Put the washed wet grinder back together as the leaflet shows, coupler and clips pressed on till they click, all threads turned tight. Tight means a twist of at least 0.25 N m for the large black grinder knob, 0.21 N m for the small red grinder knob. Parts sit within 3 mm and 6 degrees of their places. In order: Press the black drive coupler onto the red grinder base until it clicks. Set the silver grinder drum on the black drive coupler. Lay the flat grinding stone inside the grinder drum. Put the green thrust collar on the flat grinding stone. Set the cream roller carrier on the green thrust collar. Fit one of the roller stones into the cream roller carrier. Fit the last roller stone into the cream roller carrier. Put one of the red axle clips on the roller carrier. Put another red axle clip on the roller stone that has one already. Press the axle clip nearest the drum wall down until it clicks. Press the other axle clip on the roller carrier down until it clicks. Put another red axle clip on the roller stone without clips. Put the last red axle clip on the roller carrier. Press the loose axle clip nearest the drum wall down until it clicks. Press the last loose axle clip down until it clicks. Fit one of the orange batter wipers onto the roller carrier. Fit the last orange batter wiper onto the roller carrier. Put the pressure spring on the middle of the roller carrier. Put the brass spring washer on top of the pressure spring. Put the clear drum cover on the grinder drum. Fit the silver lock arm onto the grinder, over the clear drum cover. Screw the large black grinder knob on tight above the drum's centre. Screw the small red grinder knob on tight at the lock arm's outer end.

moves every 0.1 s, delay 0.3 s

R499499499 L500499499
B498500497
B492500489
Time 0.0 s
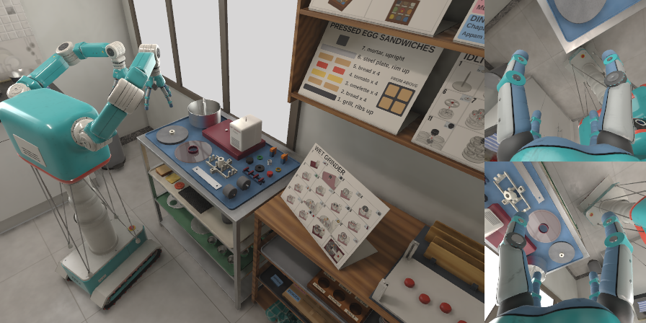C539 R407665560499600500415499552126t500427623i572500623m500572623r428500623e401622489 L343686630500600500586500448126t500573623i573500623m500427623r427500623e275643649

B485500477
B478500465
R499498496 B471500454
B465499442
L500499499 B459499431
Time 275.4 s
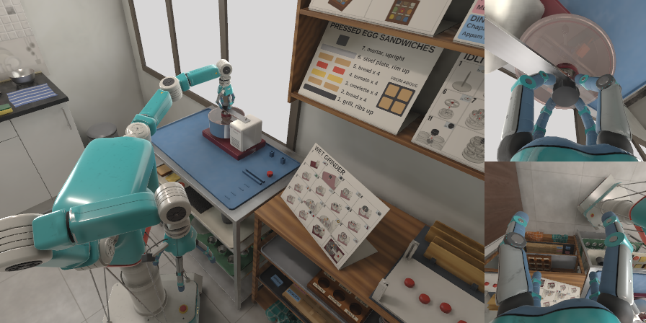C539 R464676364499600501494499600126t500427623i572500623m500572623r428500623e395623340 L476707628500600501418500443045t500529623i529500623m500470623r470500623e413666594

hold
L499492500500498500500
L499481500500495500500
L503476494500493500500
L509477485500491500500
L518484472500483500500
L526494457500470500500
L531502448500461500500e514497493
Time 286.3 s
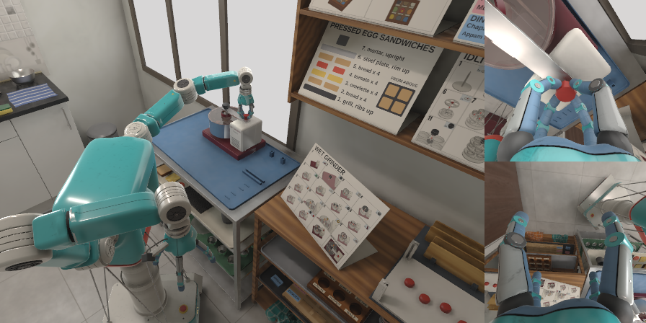C539 R464676364499600501494499600126t500427623i572500623m500572623r428500623e395623340 L503705598501600501582498557023t500518623i517500623m500482622r481500622e433663583

L498500498501560500500
L498500498501560501500e499500500
L498500498501560501500
L498500498501561500500
L498500499501560500500
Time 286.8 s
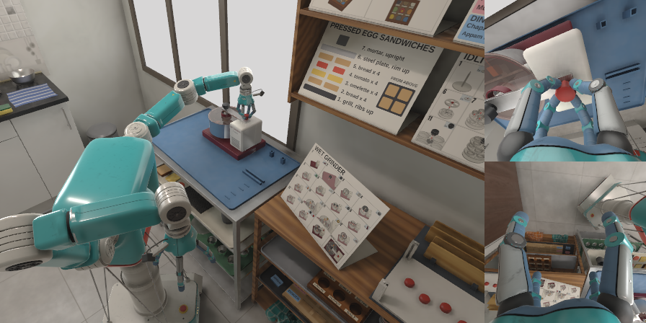C539 R464676364499600501494499600126t500427623i572500623m500572623r428500623e395623340 L504705598502600501582499442023t500518623i517500623m500482622r481500622e433664583

L498500499501560501500
L498500499501560501500
L498500499501560500500
L498500499501560500500
L498500500501560500500
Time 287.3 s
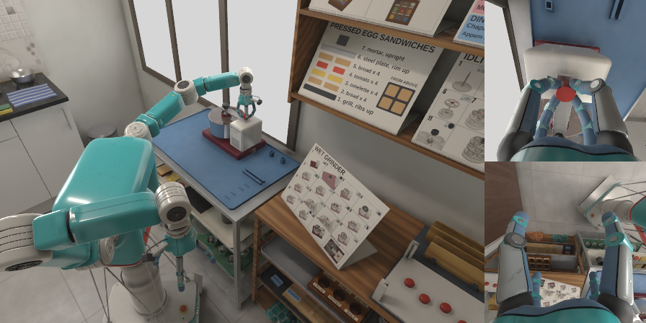C539 R464676364499600501494499600126t500427623i572500623m500572623r428500623e395623340 L504705597501600501484501401023t500517623i517500623m500481622r481500622e433665583

L498500500501556500500e499500501
L498500500501535500500
L499500500500513500500
hold
L499500500500500500500
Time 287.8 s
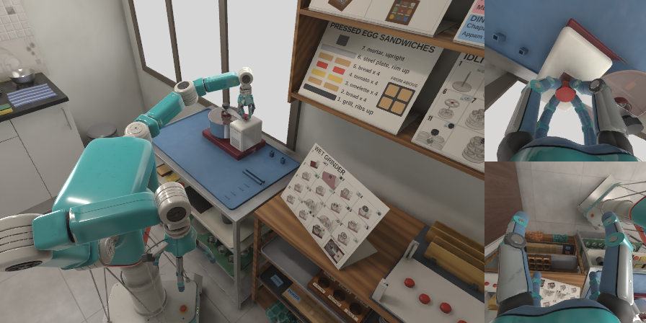C539 R464676364499600501494499600126t500427623i572500623m500572623r428500623e395623340 L504705597502600500407502464023t500517623i517500623m500481623r481500622e433666584

Lt500487494i481501490m501518492r517501492
L499500500500499500500t500496498i493500497m500506498r506500498
L499500500500497500500t500501500i501500500m500499500r499500500
L499500500500490500500t500502500i502500500m500498500r498500500
L499500500500481500500t500503500i503500500m500497500r497500500
L499500500499464500500t500504500i504500500m500497500r497500500
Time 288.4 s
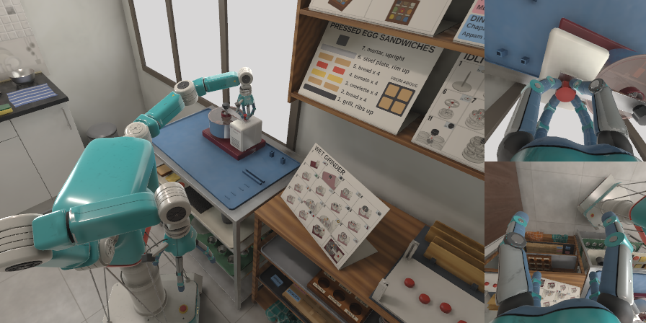C539 R464676364500600501494499600126t500427623i572500623m500572623r428500623e395623340 L504705597502600500405502468024t500518623i518500623m500480623r480500623e433666584

L499499500499449500500t500505500i507500500m500495500r495500500
L499498500499441500500t500504500m500497500r498500500
L499498500499440500500r499500500
L499499500499440500500i501500500e499496499
L499499500499440500500t500501500
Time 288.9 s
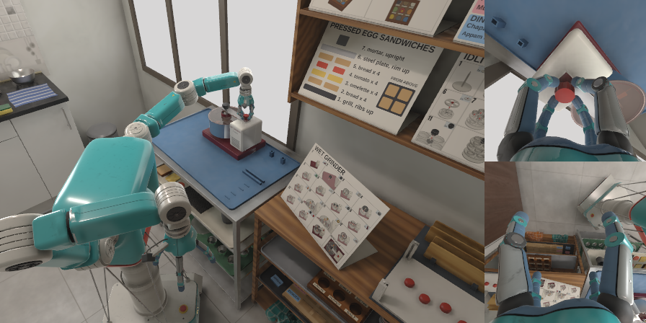C539 R464676364499600501494499600126t500427623i572500623m500572623r428500623e395623340 L503705597501600501432501426033t500523623i522500623m500476623r476500623e433666584

L500498500499440499500
L499498500499440499500
L499498500499440500500
L499499500498439500500
L500499500499439500500
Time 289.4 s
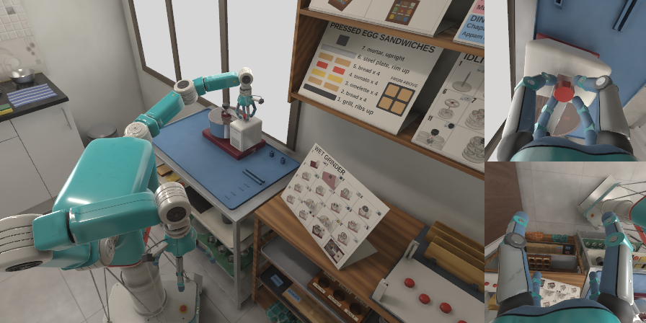C539 R464676364499600501494499600126t500427623i572500623m500572623r428500623e395624340 L503705597501600501547500412038t500526623i526500623m500475623r475500623e433665584

L499499500499439500500
L499498500499440500500
L499498500499440500500
L500499500499440500500e501496499
L500499500499440500500
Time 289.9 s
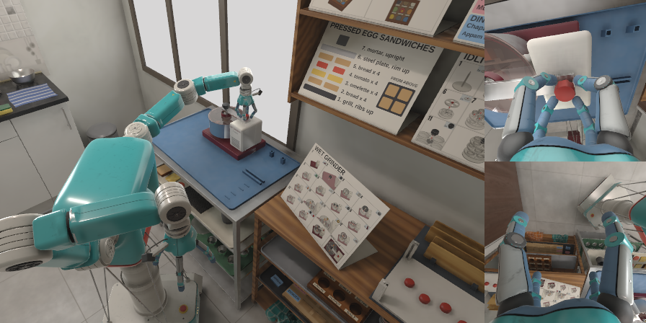C539 R464676364499600501494499600126t500427623i572500623m500572623r428500623e395624340 L503705597501600500600499504038t500526623i526500623m500475623r475500623e433664583

L499498500499440500500
L499499500499439500500
L499499500499439500500
L499499500499440500500
L499498500499440500500
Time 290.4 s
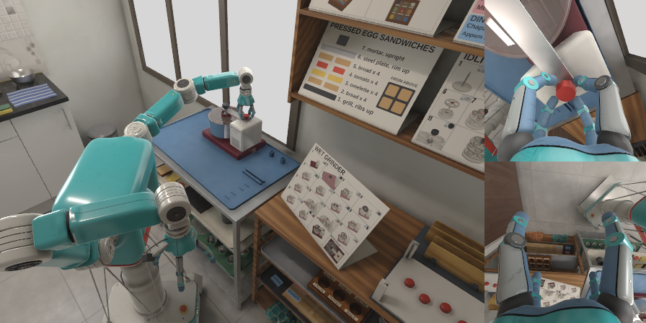C539 R464676364499600501494499600126t500427623i572500623m500572623r428500623e395623340 L503705597501600500551499586038t500526623i526500623m500475623r475500623e433663583

L500498500499444500500
L500499499499464500500
hold
L499498500500498500500
hold
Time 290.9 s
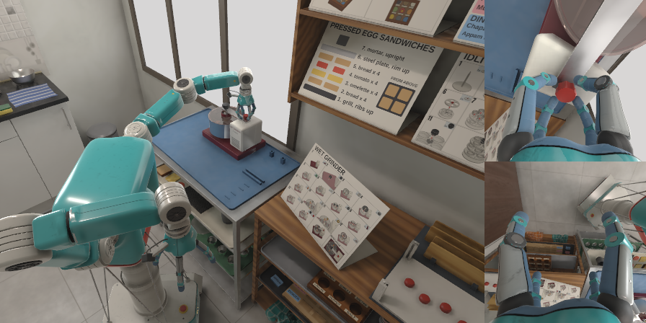C539 R464676364499600501494499600126t500427623i572500623m500572623r428500623e395623340 L503705597501600501440500580038t500526623i526500623m500475623r475500623e433663583

Lt500496500i495500500m500504500r503500500
L499499500500502500500t500495500i494500500m500505500r504500500
L499499500500504500500i494500500m500505500
L499499500500506500500t500495500i494500499m500505499r504500500
L499499500500510500500t500495500i494500500m500505500r504500500
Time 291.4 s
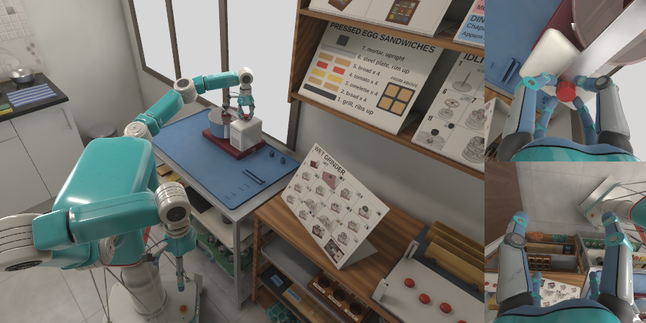C539 R464676364499600501494499600126t500427623i572500623m500572623r428500623e395623340 L503705597501600500437500577034t500524623i524500624m500476623r476500623e433663583

L500499500501527500500t500501500i494500500m500505500r499500500
L500499500501545499500t500496498i495500498m500505498r505500498e499498500
L500499500501554500500t500490495i486500492m500514493r514500493
L499499500501556500500t500485493i482500489m500517490r519500491
L500499500501556500500t500487494i483500491m500515492r516500493
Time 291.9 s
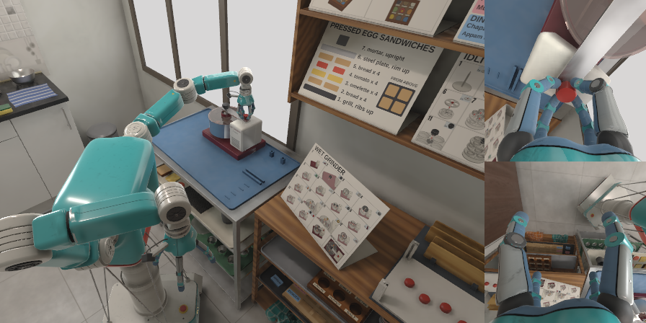C539 R464676364499600501494499600126t500427623i572500623m500572623r428500623e395623340 L503705597501600501464500593026t500521624i518500624m500481624r478500623e433663583

L500498500501556500500t500486494i481500490m500517491r517500492
L500498499501557500500t500488494i484500491m500514492r515500493
L500498499501557499500t500486493i482500490m500516491r517500492
L500498499501556499500t500485492i479501488m500519489r519501490
L500498498501556500500t500483491i477501486m500521488r521501489
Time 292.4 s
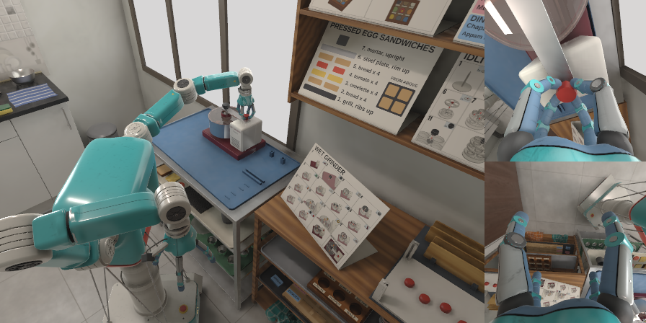C539 R464676364500600501494499600126t500427623i572500623m500572623r428500623e395624340 L503705598501600501553499585023t500519623i517500623m500483622r480500622e433663583

L500498498501557500500i477501486r521501489
L500498498501557500500i477501486r521501489
L499498498501556500500i477501486r521501489
L499498498501556500500e500498500
L499498497501557500500
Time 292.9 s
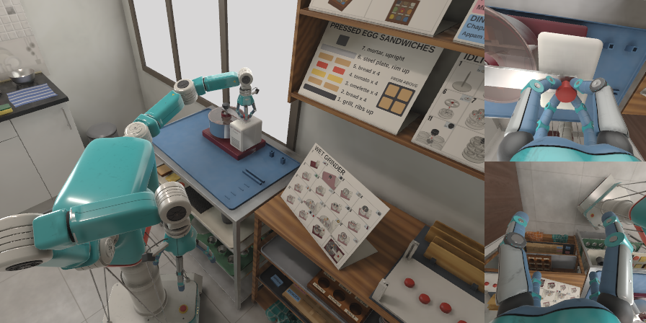C539 R464676364499600501494499600126t500427623i572500623m500572623r428500623e395623340 L503706598501600501599499486023t500519623i517500623m500483622r481500622e433665584

L499498497501557500500
L498498498501556501500i476501485r520501489
L498498498501556501500i476501485r520501489
L498498498501557500500i476501485r520501489
L498498498501557500500i476501485r520501489
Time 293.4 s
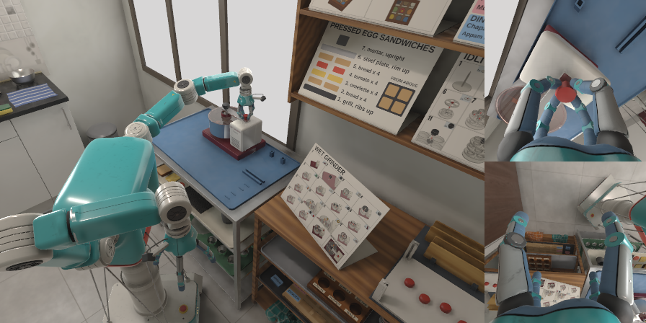C539 R464676364499600501494499600126t500427623i572500623m500572623r428500623e395623340 L504706598502600501547500412023t500519623i517500623m500483622r481500622e433665584

L497498498501556500500i476501486r520501490
L497498498501556501500i476501486r520501490
L497498499501556501500i476501486r520501490
L497498499501552500500i477501486r520502490
L497498499500534500500i477501486r521502490
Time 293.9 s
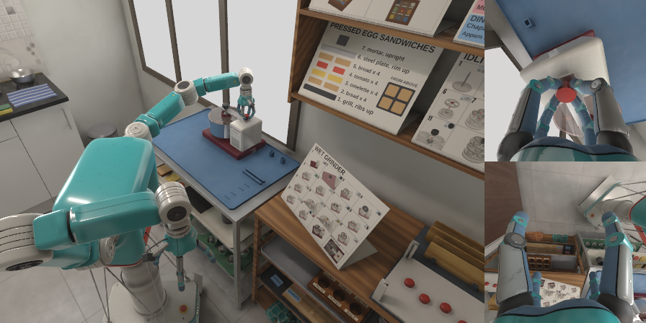C539 R464676364499600501494499600126t500427623i572500623m500572623r428500623e395623340 L504706598502600501440502420023t500518622i517500623m500482622r481500622e433666584

Li477502486r521502490
Li477502486r521502489
Li477502486r521502489
Lt500488494i482501490m500517491r516501492
L498498500500499500500t500496498i494500497m500506498r506500498
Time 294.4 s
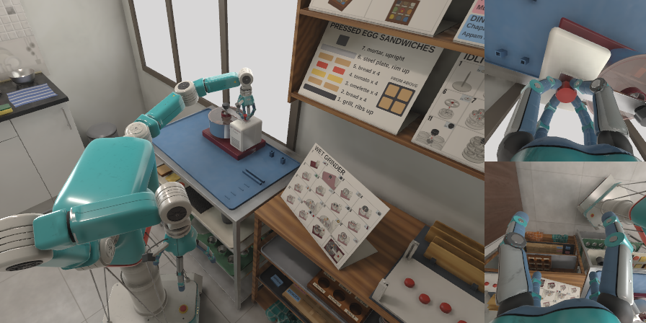C539 R464676364499600501494499600126t500427623i572500623m500572623r428500623e395623340 L504706597501600500405501470023t500518622i517500623m500483622r481500622e433667584

L498498500500497500500t500501500i501500500m500499500r499500500
L497498500500490500500t500502500i502500500m500498500r498500500
L498498500500481500500t500503500i503500500m500497500r497500500e498496500
L498499500499464500500t500504500i504500500m500497500r496500500
L499498500499449500500t500503500m500497499
L499499501499441500500r499500500
L499499500499440500500
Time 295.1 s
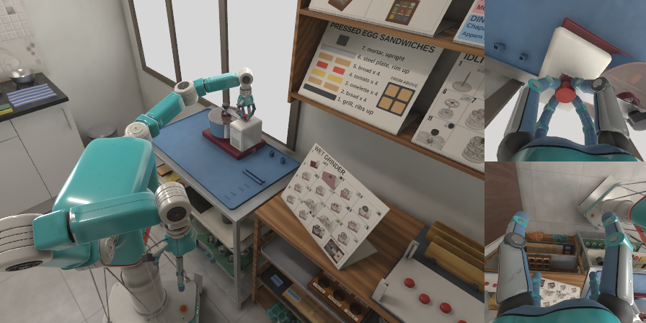C539 R464676364499600501494499600126t500427623i572500623m500572623r428500623e395623340 L504705597501600501413501451030t500522623i520500623m500479623r477500623e433666584

L499499500499440500500t500501500i503500500m500498500
L499498500499439500500m500498501r499500500
L500498500499439500500
L499499500499440500500t500501501
L499499500499440499500i501500500
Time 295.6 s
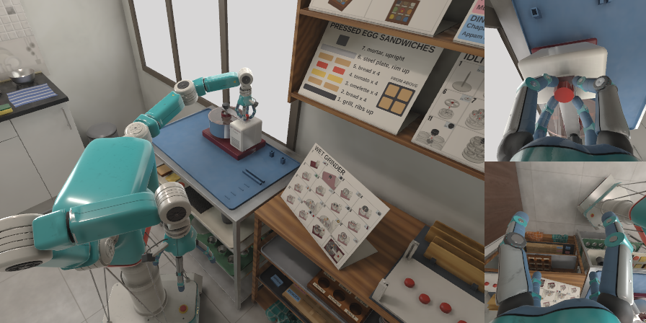C539 R464676364499600501494499600126t500427623i572500623m500572623r428500623e395623340 L503706597501600500492501400035t500524623i523500623m500476622r475500623e433665584

L499498500499440499500t500501500e498496501
L499498500499440500500
L500498499499440500500
L500500499499439500500
L499499500499439500500
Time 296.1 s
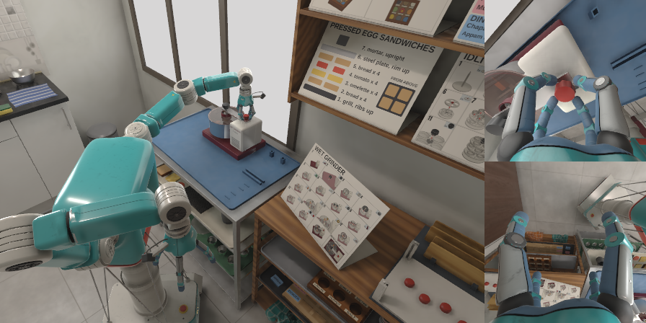C539 R464676364500600501494499600126t500427623i572500623m500572623r428500623e395623340 L503705597501600500591499459038t500526623i525500623m500474623r474500623e433664584

L499498501499440500500
L499498500499440500500
L500499499499440500500e500495498
L500499500499440500500
L499498500499440500500
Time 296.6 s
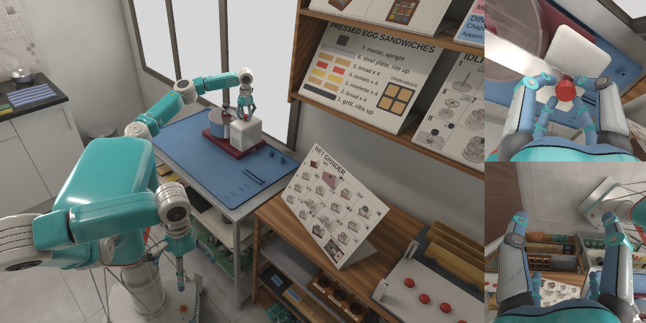C539 R464676364499600501494499600126t500427623i572500623m500572623r428500623e395623340 L503705598501600501577499564038t500526623i526500623m500474623r474500623e433664583

L499499500499440500500
L499499500499440500500
L499498500499443500500
L499498500499464499500
hold
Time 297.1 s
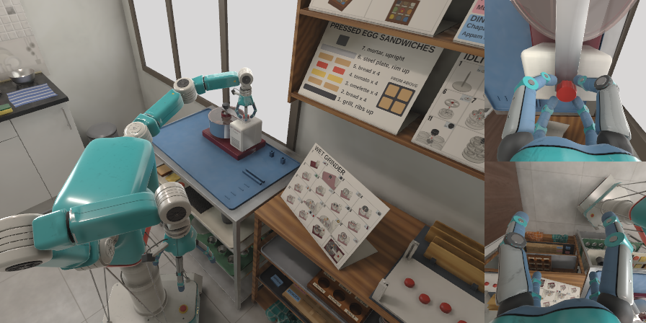C539 R464676364499600501494499600126t500427623i572500623m500572623r428500623e395623340 L503705597501600501487499599038t500526623i526500623m500474623r474500623e433662583

L499499500500498500500
hold
hold
L500499500500502500500t500496500i496500500m500504500r503500500
L500499500500504500500i495500500m500505500r504500500
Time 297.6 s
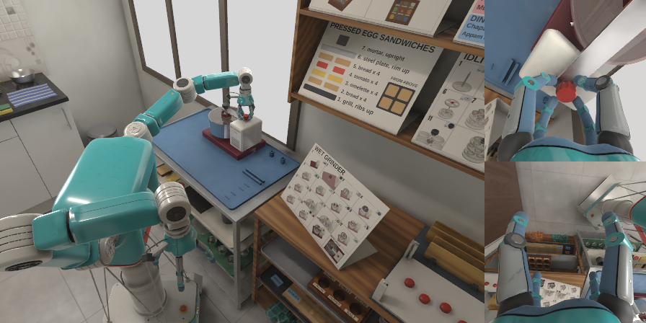C539 R464676364499600501494499600126t500427623i572500623m500572623r428500623e395623340 L503705597501600501437500578038t500526623i526500623m500474623r474500623e432662583

L499499500500506500500t500496500i495500500m500505500
L499498500500510500500t500496500i495500500m500505500r504500500
L499498500500527500500t500496500i495500500m500505500r504500500
L499499500501545500500i495500500m500505500r504500500
L499499500501554500500t500501500i494500500m500501500r499500500
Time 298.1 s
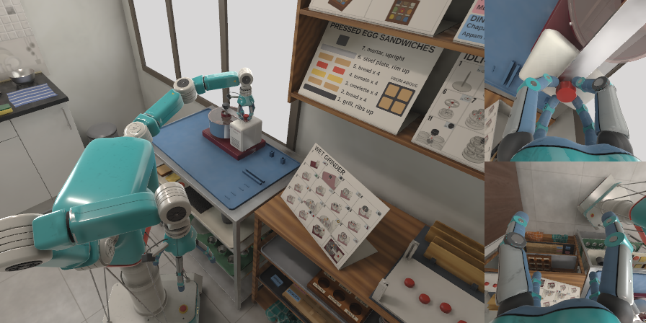C539 R464676364499600501494499600126t500427623i572500623m500572623r428500623e395623340 L503706597501600500442500581031t500522623i522500623m500478623r477500623e432662583

L499499500501556500500t500496498i493500497m500507497r506500498
L500499500501556500500t500489495i485500492m500516492r516500493
L500499500501556499500t500486494i483500490m500518490r519500491
L500499499501556499500m500517491
L500498499501556500500t500486493i481500489m500519490r519500490e500498499
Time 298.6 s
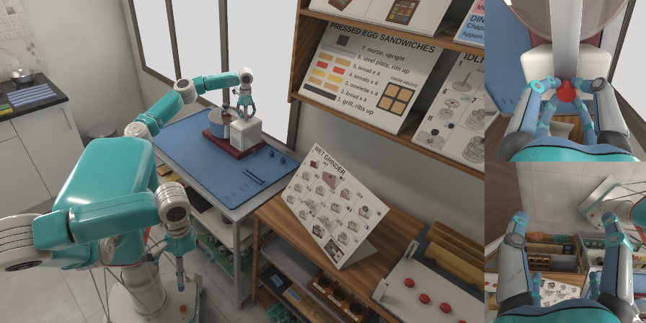C539 R464676364500600501494499600126t500427623i572500623m500572623r428500623e395623340 L503705597501600500526499597025t500520623i517500624m500482623r479500623e433664583

L500498499501556500500i480500488m500520489r520500489
L500498498501556500500t500484492i478500487m500522488r522500488
L500498498501556500500i477500486m500523487r522500488
L500498498501557500500t500483491
L500498498501557500500
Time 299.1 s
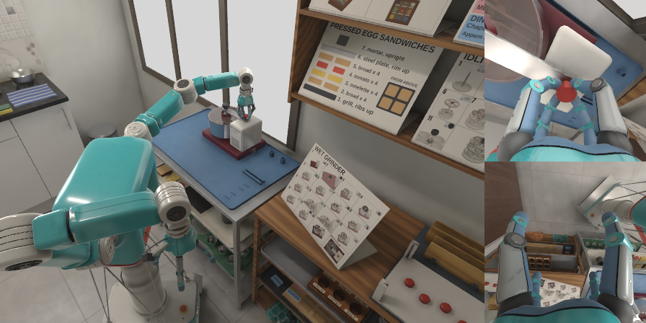C539 R464676364500600501494499600126t500427623i572500623m500572623r428500623e395623340 L503706598501600500593499537023t500519623i517500623m500483623r481500622e433664583

L499498498501557500500
L499498498500556500500
L499498498500556500500
L498498497501556500500
L498498498501556500500
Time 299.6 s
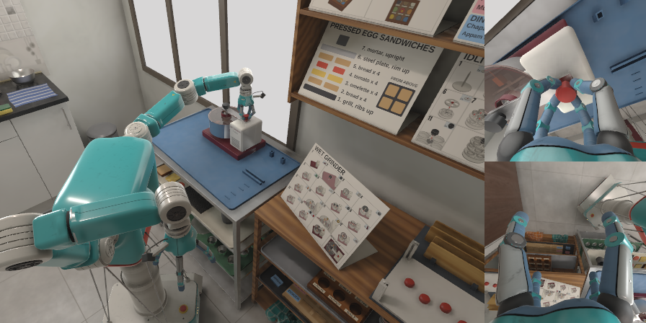C539 R464676364499600501494499600126t500427623i572500623m500572623r428500623e395623340 L504706598501600501572500430023t500519623i517500623m500483623r481500622e433665584

L498498498501556500500
L498498498501557500500
L498498498501557500500e499498500
L497498498501556500500
L497498499501556500500
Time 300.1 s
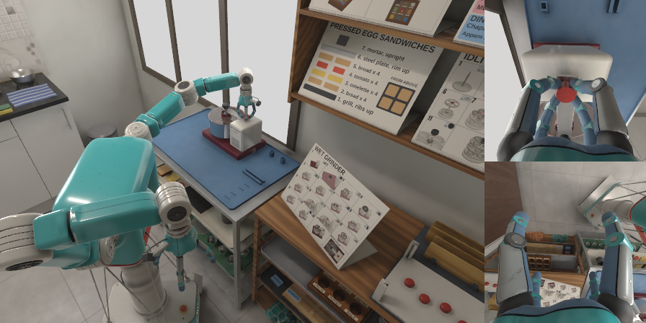C539 R464676364499600501494499600126t500427623i572500623m500572623r428500623e395623340 L504706598501600501487501401023t500519622i517500623m500483623r481500622e433666584

L497498499501552501500
L498498499501533501500
L498498500500512500500
hold
hold
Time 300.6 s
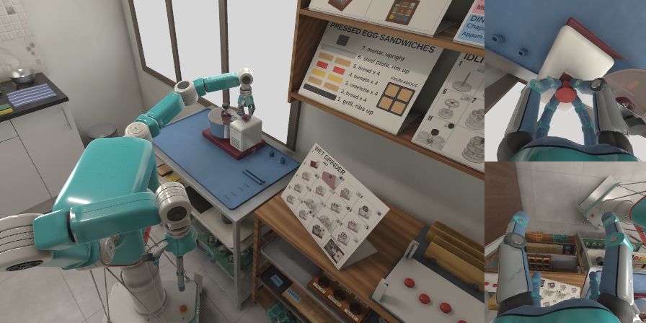C539 R464676364499600501494499600126t500427623i572500623m500572623r428500623e395624340 L504706597501600501406501465023t500518622i517500623m500483623r481500622e433666584

Lt500488494i482501490m500518490r517501491
L498498500500497500500t500496498i493500497m500507497r506500497
L498498500500490500500t500501500i501500500m500499500r499500500
L498498500499481500500t500502500i502500500m500498500r498500500
L498499500499464500500t500503500i503500500m500497500r497500500
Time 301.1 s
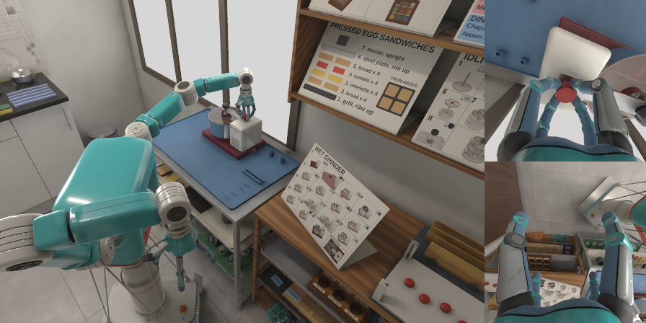C539 R464676364499600501494499600126t500427623i572500623m500572623r428500623e395624340 L504706597501600501405502469023t500519622i517500623m500482623r480500622e433666584

L498499500499448500500t500504500i504500500m500497500r497500500
L498499500499441500500i506500500m500494499r496500500
L499498500499440500500t500503500m500495499
L499498500499440500500
L500499500499439500500m500499500e500496499
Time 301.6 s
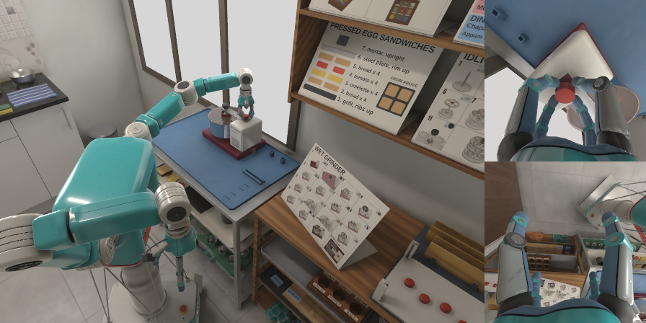C539 R464676364499600501494499600126t500427623i572500623m500572623r428500623e395624340 L503706597501600500450501413034t500524623i522500623m500477623r476500623e433666584

L499499500499439500500i501500500
L499498500499440500500t500500501
L499498500499440500500
L500498500499440500500
L499499500499440499500
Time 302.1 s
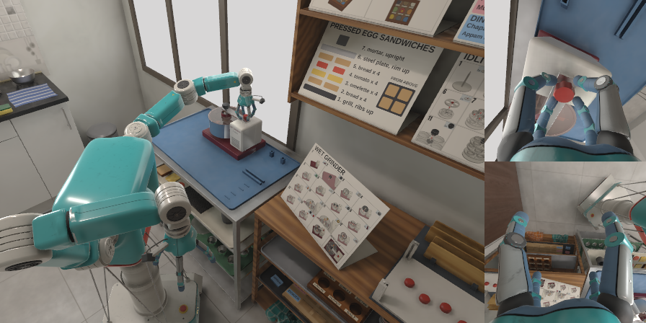C539 R464676364499600501494499600126t500427623i572500623m500572623r428500623e395623340 L503706597501600501556500417038t500525623i525500623m500474623r474500623e433665584

L499499500499440499500
L499499500499440500500
L500498500499440500500
L500498500499440500500e500496498
L499499500499440500500
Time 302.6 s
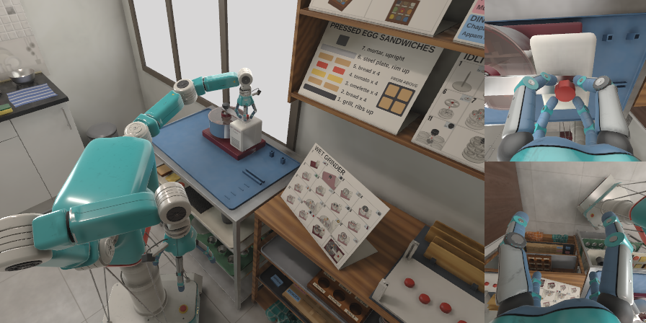C539 R464676364499600501494499600126t500427623i572500623m500572623r428500623e395623340 L503706597501600501600498502038t500525624i526500623m500474623r474500623e432665584

L499499500499440500500
L499499500499440500500
L499498500499440500500
L499498500499439500500
L499498500499439500500
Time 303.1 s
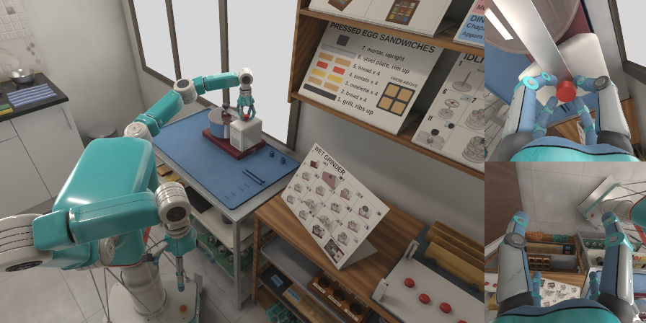C539 R464676364499600501494499600126t500427623i572500623m500572623r428500623e395624340 L503706597501600501542499591038t500525624i526500623m500474623r474500623e433663583

L500499500499444499500
L500499499499465499500
L499499500499487500500
hold
hold
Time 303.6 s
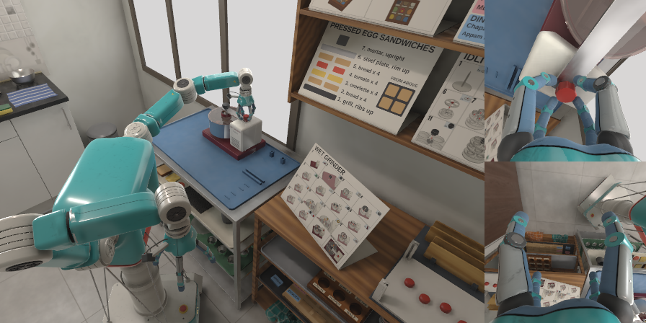C539 R464676364499600501494499600126t500427623i572500623m500572623r428500623e395624340 L503706597502600501442500581038t500525624i526500623m500474623r474500623e432663583

hold
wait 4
L499499499500502500500t500494500i495500500m500504501r504500501
L499499499500504500500
L499499500500505500500t500494500i495500500m500505500r505500500
L500498500500510500500t500499500i495500500m500506500r506500500
